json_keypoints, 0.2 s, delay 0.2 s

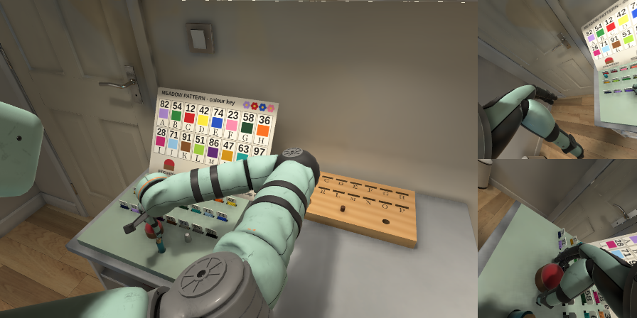R 490 -83 48, 0 0 -100, 90 43 0, 62, tips 13 2 105, 20 77 105, 6 77 105. L 447 124 344, 0 0 -100, -98 -19 0, 81, tips 13 10 103, 18 -89 104, 3 -90 105. Base. Camera -72 -242 639, 80 -12 -59, -18 -98 -5
{"right": {"points": [490.3, -83.2, 168.3, 452.9, -100.6, 48.4, 526.8, -65.6, 48.2], "thumb": [12.7, 2.3, 104.8], "index": [19.7, 76.5, 105.4], "middle": [5.5, 76.8, 105.3]}, "left": {"points": [446.5, 123.3, 464.3, 397.1, 114.4, 344.2, 495.9, 133.2, 344.3], "thumb": [12.7, 10.3, 103.3], "index": [17.8, -89.0, 104.3], "middle": [3.4, -89.5, 105.3]}, "base": [0.0, 0.0, 0.000]}

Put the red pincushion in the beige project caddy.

{"right": {"points": [490.1, -83.2, 164.8, 452.8, -100.5, 44.9, 526.7, -65.5, 44.7], "thumb": [12.9, 2.5, 104.5], "index": [19.7, 76.6, 105.4], "middle": [5.5, 77.0, 105.3]}, "left": {"points": [446.4, 123.1, 464.3, 397.0, 114.4, 344.2, 495.9, 133.1, 344.4]}}
